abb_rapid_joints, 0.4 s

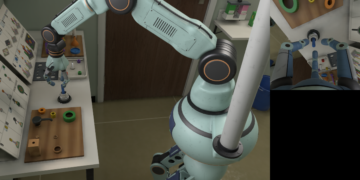R joints 6 54 71 0 48 21, 604 -73 116, 0 -1 -100, 89 -46 1, 39, tips 0 -27 146, 25 14 146, -23 14 146. Torso joints 292. Base. Camera 142 754 835, 10 -77 -63, -97 -21 10
MoveAbsJ [6.4,53.8,71.3,0.2,47.9,21.0], vmax, fine, tool0;
g_MoveTo 39.1;
Set_thumb [0.0,-27.4,146.3];
Set_index [24.7,14.2,146.1];
Set_middle [-23.2,13.5,146.4];
Set_torso [291.7];
Set_base [0.0,0.0,0.0];

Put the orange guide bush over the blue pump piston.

MoveAbsJ [-0.5,59.8,60.7,-0.5,52.4,27.5], vmax, fine, tool0;
g_MoveTo 41.0;
Set_thumb [0.0,-28.1,146.2];
Set_index [24.5,13.9,146.1];
Set_middle [-24.5,14.4,146.4];
